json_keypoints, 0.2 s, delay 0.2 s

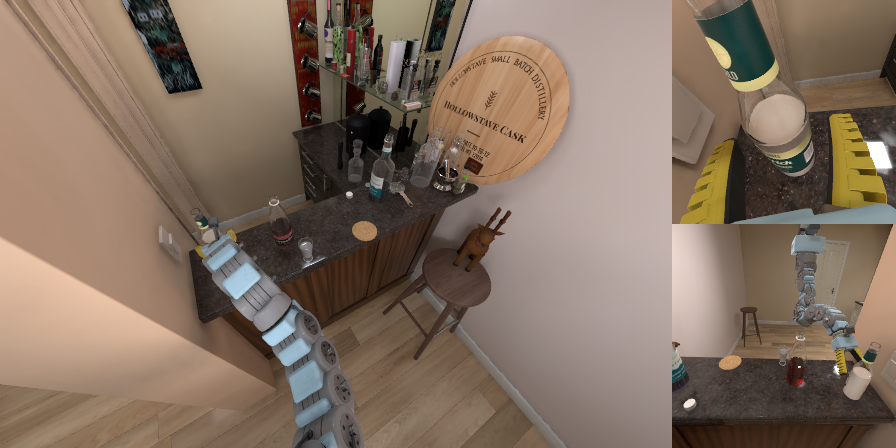R 867 93 1167, 83 17 -54, 20 -98 0, 78. Base. Head -29 49. Camera 289 -38 1758, 58 -32 -75, -48 -88 0
{"arm": {"points": [768.3, 71.8, 1231.4, 857.4, 140.7, 1167.2, 877.4, 44.5, 1167.0]}, "base": [0.0, 0.0, 0.000], "head": [-0.505, 0.848]}

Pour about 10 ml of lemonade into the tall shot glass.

{"arm": {"points": [797.5, 78.7, 1212.0, 887.3, 146.9, 1148.3, 906.9, 51.0, 1148.4]}, "head": [-0.506, 0.845]}
